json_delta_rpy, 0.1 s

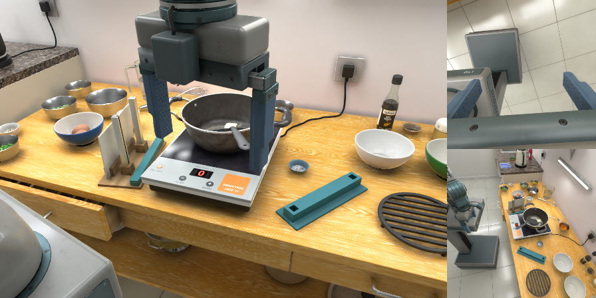R 241 -251 374, 0 0 -100, 0 -100 0, 110. Base. Camera 9 -428 552, 69 47 -55, 55 -84 -3

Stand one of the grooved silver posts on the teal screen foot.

{"base": {"forward": 18.0, "left": -0.2, "turn_left": -1.7}}
